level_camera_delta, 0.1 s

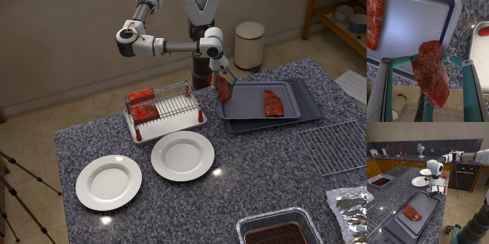R 109 1187 1300, 16 98 -6, -96 17 21, 35, tips 0 -27 201, 23 21 201, -12 7 198. Base. Camera 1258, -5 73 68, 100 7 0

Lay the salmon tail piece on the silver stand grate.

R496498501499492498476t500514497i488486496m506496498 B500500500
